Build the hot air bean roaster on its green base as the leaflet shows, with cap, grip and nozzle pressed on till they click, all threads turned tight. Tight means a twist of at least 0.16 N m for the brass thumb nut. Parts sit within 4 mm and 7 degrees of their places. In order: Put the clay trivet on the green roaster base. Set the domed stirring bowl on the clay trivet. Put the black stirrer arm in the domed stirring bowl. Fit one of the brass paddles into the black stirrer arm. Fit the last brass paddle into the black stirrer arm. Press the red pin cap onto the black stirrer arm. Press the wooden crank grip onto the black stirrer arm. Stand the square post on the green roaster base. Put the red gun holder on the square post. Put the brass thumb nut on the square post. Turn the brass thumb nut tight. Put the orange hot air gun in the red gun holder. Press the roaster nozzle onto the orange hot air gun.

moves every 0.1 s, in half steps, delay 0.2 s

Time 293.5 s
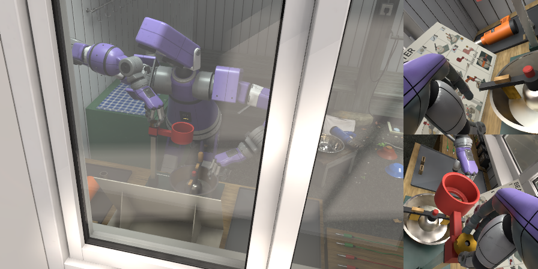C530 R463689594498600501566502425022t514527624i524565625m506563624r490543555e380640644 L525728562475597493592526529024t515480624i515427625m507456574r490460566e610686624

R501500498496556502500e520490470
R501500498496530502500
hold
R500500500499502502500
hold
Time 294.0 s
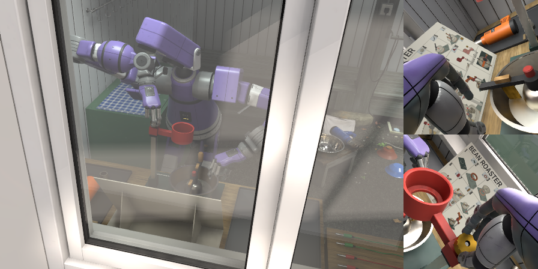C530 R463689594499600500530501405022t514527624i524565625m506563624r490543555e384638639 L525728562476597493592526529024t515480624i515427625m507456574r490460566e610686624

Rt505517495i498489497m500496499
Rt503510498i499493499m500498500
Rt501503500i500498500m500499500
Rt500499500i500500499m500500499
Ri500501499m500501499
Rt500499500i500502500m500502500
Rt500498499i500503500m500503500
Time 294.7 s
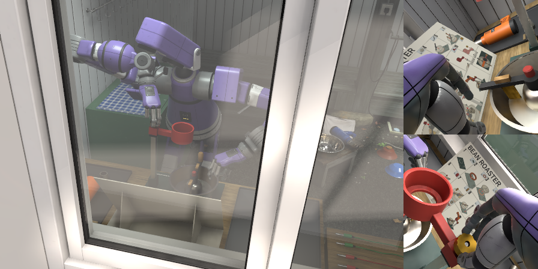C530 R463689594498600500530501404026t514524624i525566625m506565624r490543555e384638639 L525728562476597493592526529024t515480624i515427625m507456574r490460566e610686624

Rt500494499i500507500m500507500r500499502
Rt501495500m500507501r500499505
Rt501498501i499504500r500497506
Rr500498506
R500500500500496500500t500498500i499503500m500504500r500499505
R501500503500484500500t500497500i500504500m500504500r500500504e486524496
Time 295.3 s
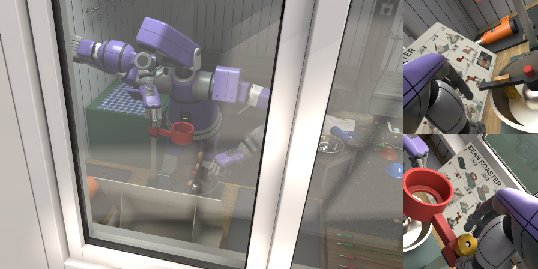C530 R463689594498600500530501404038t515520625i524573625m506572625r490540562e384638639 L525728562475597493592526529024t515480624i515427625m507456574r490460566e610686624

R501500506499468502500e473548490
R498500503500442500500e466572490
R497500501502418501500
R497500498502408501500
R501500498503408499500
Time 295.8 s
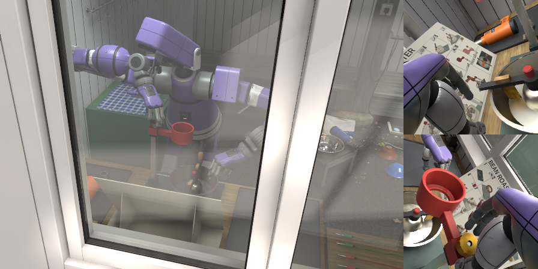C530 R463689594497600499565501424044t515517625i524577625m506576625r490540565e378651637 L525728562476597493592526529024t515480624i515427625m507456574r490460566e610686624

R501500498503408499500
R501502498502408501500t500502500i500497500m500498500
R501502498502426501500t501507499i500498500m500497499e520522458
R501500498501444498500t500502500i500498500m500498500
R500500500500470500500
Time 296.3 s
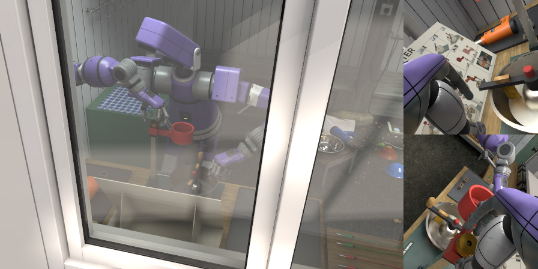C530 R463689594498600499599502489042t515518625i524576625m506575625r490540566e378660631 L525728562476597493592526529024t515480624i515427625m507456574r490460566e610686624

hold
R500500500t500499500
Rt500503500i500497500m500497500
Rt500505500i500495500m500495500
Rt500505500m500495500
Rt500505500i500495500m500495500
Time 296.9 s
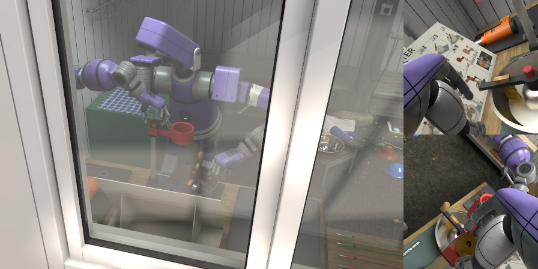C530 R463689594498600499600502508039t515520625i524574625m506574625r490540566e381662626 L525728562476597493592526529024t515480624i515427625m507456574r490460566e610686624

Rt500505500i500495500m500495500
Rt500500499i500495500m500495500
Rt500499500i500495500m500498500
Rt501509498i499497499m500496498
Rt502524493i499493497m500492496r500501498
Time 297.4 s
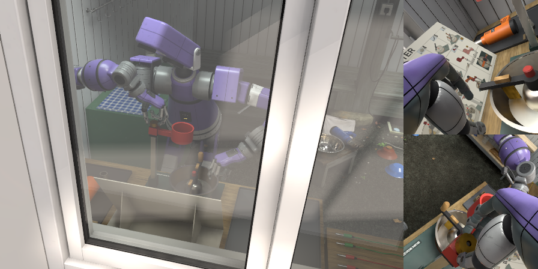C530 R463689594498600499600502508027t515524624i524566625m506566626r490540566e381662626 L525728562476597493592526529024t515480624i515427625m507456574r490460566e610686624

Rt504536487i498487496m500486494r500500497
Rt504535486i498484495m499484493r500500497
R500500500500506500500t503534486m499483493r500500497
R500500500500512500500r500500497
R500500500500520500500
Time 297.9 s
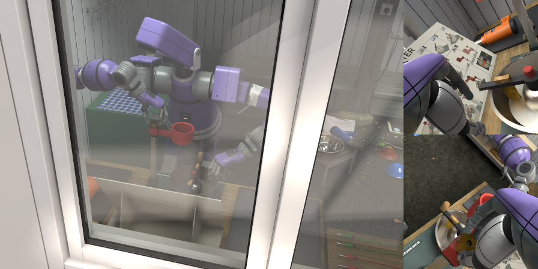C530 R463689594498600499600502507022t516528624i524565625m506565625r490540563e381662626 L525728562476597493592526529024t515480624i515427625m507456574r490460566e610686624

R500500500500528500500r500501497
R500500500498532499500e489484524
R502500501498534499500
R502500501500536500500r500501498
R500500500500534500500
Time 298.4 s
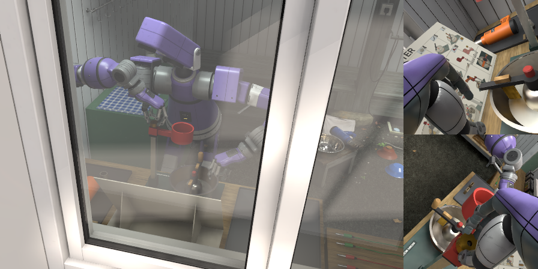C530 R463689594498600499599502488022t515528624i524565625m505566625r490541558e379661630 L525729562475597493592526529024t515480624i515427625m507456574r490460566e610686624

R500500500498534499500
R500500500498534499500r500501499
R500500500500534500500
R500500500500536500500
R500500500499536502500e500474514
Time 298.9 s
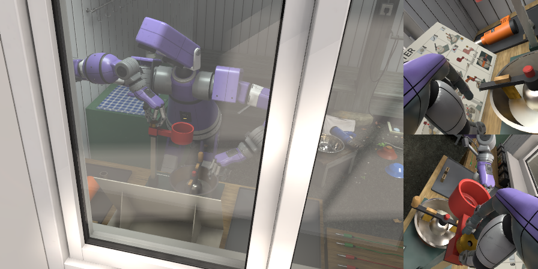C530 R463689594498600499589501454022t513529624i524564625m506566625r490543556e377657636 L525728562475597493592526529024t515480624i515427625m507456574r490460566e610686624

R499500502497536501500t509533486m500481491
R499500502498536499500
R500500500500534500500
R500498500500534500500t512533486
R502498501500530500500
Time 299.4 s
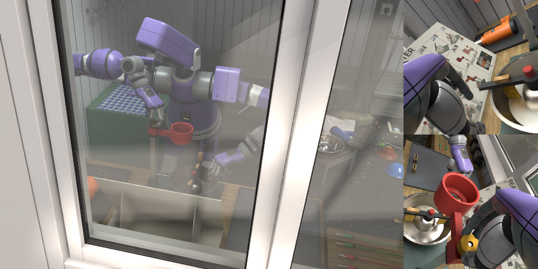C530 R463689594498600499569500428021t510529624i524563625m508567625r490543556e377651638 L525728562475597493592526529024t515480624i515427625m507456574r490460566e610686624

R500500500500524500500
R500500500499514502500t514534486m497480491
R500498500499508502500
Rt515534486i497487495
hold
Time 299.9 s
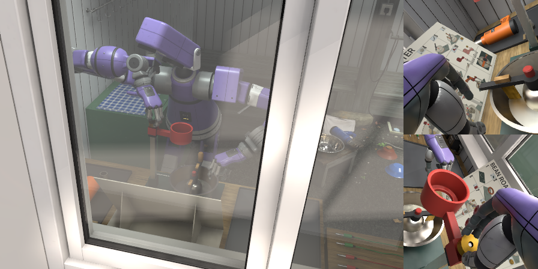C530 R463689594498600499554500416021t509529624i524562625m506567625r490543556e379648638 L525728562476597493592526529024t515480624i515427625m507456574r490460566e610686624

Rt515534485
hold
R500500500500506500500
R502500501500510500500
R502500501500512500500e504502491
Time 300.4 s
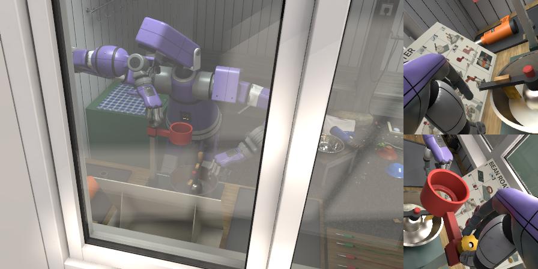C530 R463689594497600499553500415021t512529624i524562625m505567625r490543556e379648638 L525728562476597493592526529024t515480624i515427625m507456574r490460566e610686624

R500500500500510500500
R500500500
hold
Rt513534485
hold
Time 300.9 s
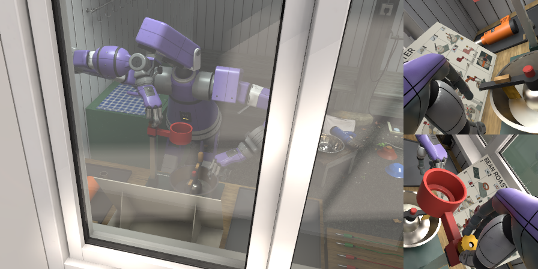C530 R463689594497600499548500412021t513529624i524562625m505567625r490543556e380648636 L525728562476597493592526529024t515480624i515427625m507456574r490460566e610686624

R502498501500504500500
R502500501500508500500
R500500500500510500500
R500500500500510500500
R500500500500510500500
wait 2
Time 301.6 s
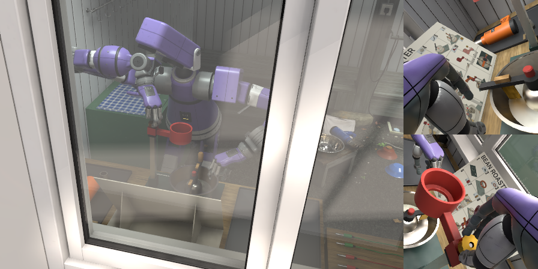C530 R463689594497600499543500410021t513529624i524562625m505567625r490543556e380647636 L525728562476597493592526529024t515480624i515427625m507456574r490460566e610686624

R500498500500504500500t510525491i498491497m500485494
Rt503507498i499497499m500495498
Rt500499500i500501500m500501500
R502500501t500499500i500501500
Rt501499500i500502500m500502500
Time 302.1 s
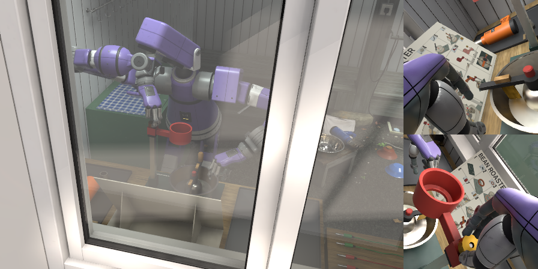C530 R463689594497600499541500409023t513527624i523563625m506568626r490543556e381647636 L525728562476597493592526529024t515480624i515427625m507456574r490460566e610686624

Rt501498500i500502500m500502500
Rt501493500i500507500m500506500r500499502
Rt502491500i500510501m500508500r500499505
Rt501494500m501505499r500497506
Ri500505500m501501499r500498506
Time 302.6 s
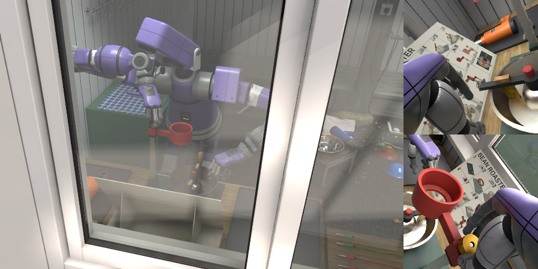C530 R463689594497600499540500409037t514520624i524570625m505575626r490542558e381647636 L525728562476597493592526529024t515480624i515427625m507456574r490460566e610686624

R500498500t501500500r500499505
R500492500m500499500
R500486500r500500502
R500488500
hold
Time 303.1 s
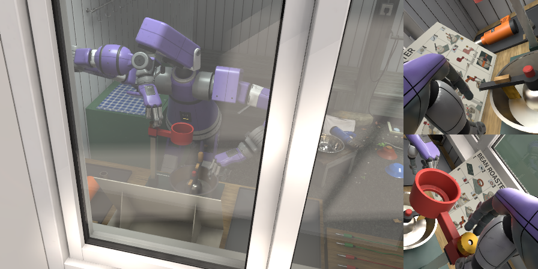C530 R463688594497600499540500409042t515518624i524575625m506576625r490540565e381646636 L525728562475597493592526529024t515480624i515427625m507456574r490460566e610686624

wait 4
Rt500496501i500505502m500502501r500500502
Rt500487502i499513502m500510502r500499516
Rt500477500i498523500m499521501r498513542
Rt500475498i498522498m498525500r497543553
Rt500482497i498514498m498520498r497559538
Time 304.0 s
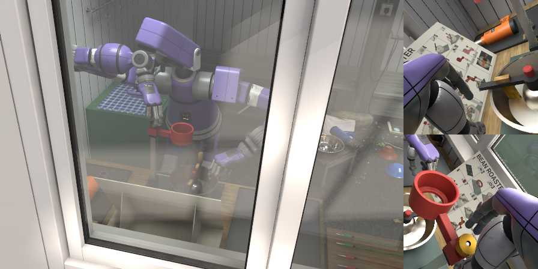C530 R463687594497600499540500409067t515506626i523589627m506586627r490539585e381646636 L525728562476597493592526529024t515480624i515427625m507456574r490460566e610686624

Ri499508498r499552514
Rr501525501
Rr501513498
Rr500506498
hold
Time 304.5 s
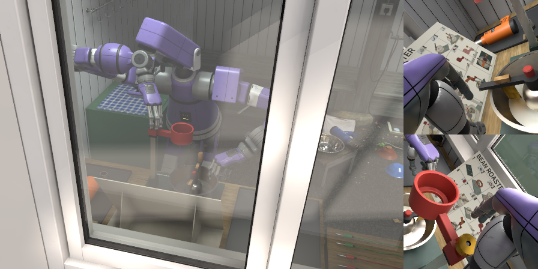C530 R463687594497600499540500409096t515488623i521605624m504606625r488603623e381646636 L525728562476597493592526529024t515480624i515427625m507456574r490460566e610686624

hold
hold
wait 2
R489506495500494500500t500505501i500497501m500498500r500498500
R476514489500488500500t500508501i500493501m500494500r500495500
R455528481503480499500r500495500
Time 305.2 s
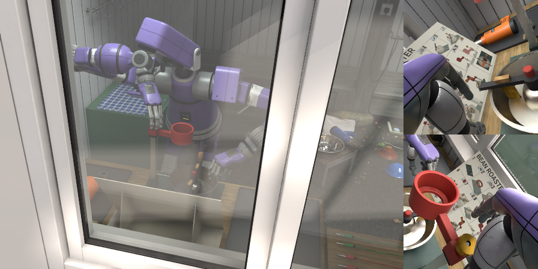C530 R463687594497600499541500409096t515488623i521605624m504606625r487607621e381646636 L525728562475597493592526529024t515480624i515427625m507456574r490460566e610686624

R440540475503472499500t500504501i500498501m500499501r500494500
R429550471502466501500t500501500i500499500m500497500
R427552469502464501500
R426554467502464501500m500497500
R425556468502462501500t500499500
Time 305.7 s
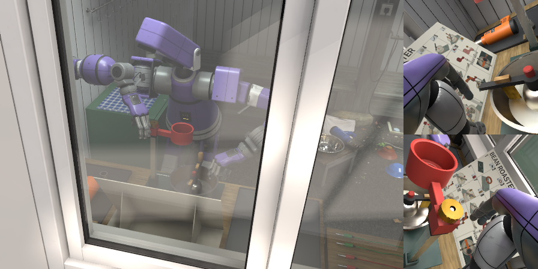C530 R449697588497600500561502421088t515496624i521598626m504600625r487599621e372660644 L525728562475597493592526529024t515480624i515427625m507456574r490460566e610686624

R427558469502462501500
R427558469501462503500
R426558467501462503500e497522501
R428556468502462501500
R428558468502462501500
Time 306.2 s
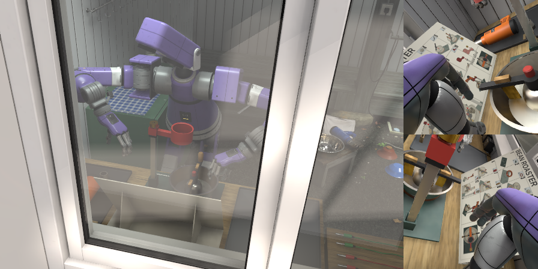C530 R429712580497600501584503446088t515495624i521598625m504598625r487599621e368672650 L525728562476597493592526529024t515480624i515427625m507456574r490460566e610686624

R430560469501464503500
R430560469501464503500
R431560470501462503500
R435558472501464503500
R442554475502468501500
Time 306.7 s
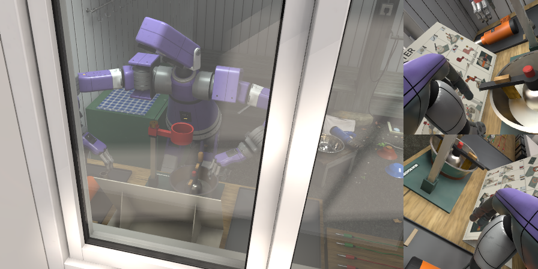C530 R410728572496600502598504478088t515495624i521598625m504598625r487599621e369678645 L525728562476597493592526529024t515480624i515427625m507456574r490460566e610686624

R457542482501476503500e519510460
R473526487501484503500
R487510494499492502500
hold
hold
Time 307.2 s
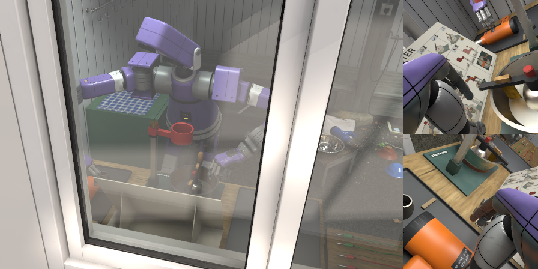C530 R398739567496600501600504501088t515495624i521598625m504598625r487599621e374683634 L525728562476597493592526529024t515480624i515427625m507456574r490460566e610686624

R500500500
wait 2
R500508500
R498518499
R498534499
R498546499
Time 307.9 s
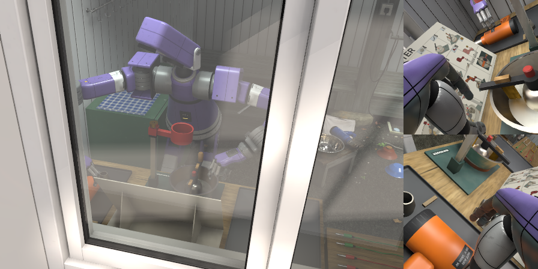C530 R398740567495600501600505501088t515495624i521598625m504598625r487599621e374683634 L525728562475597493592526529024t515480624i515427625m507456574r490460566e610686624

R500556500
R498554499499500502500
R498548499
R500538500
R500524500
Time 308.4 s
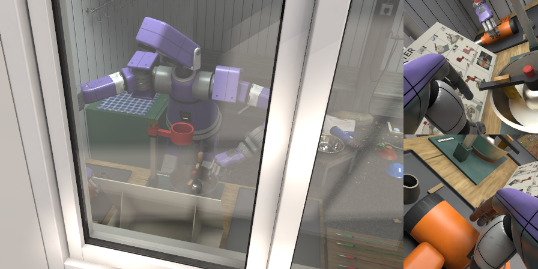C530 R397754566494600501600506501088t515495624i521598625m504598625r487599621e376690633 L525728562476597493592526529024t515480624i515427625m507456574r490460566e610686624

R500512500e500498496
R500504500
hold
R499500502
Rt500504500i500497500m500497500r500497500
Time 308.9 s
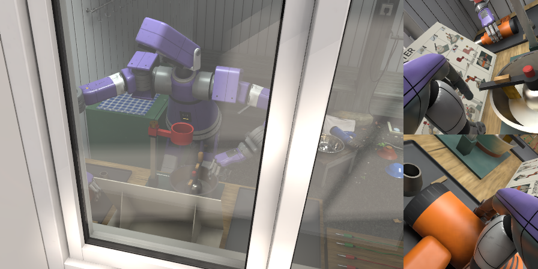C530 R397758566494600501600506501088t515495624i521598625m504598625r487599621e376690632 L525728562475597493592526529024t515480624i515427625m507456574r490460566e610686624

Rt500506500i500495500m500495500r500495500
Rt500506500i500495500r500495500
Rt500506500i500495500m500495500r500495500
Rt500506500i500495500m500495500r500495500
Rt500506500i500495500m500495500r500495500
Rt500502500i500501500m500495500r500495500
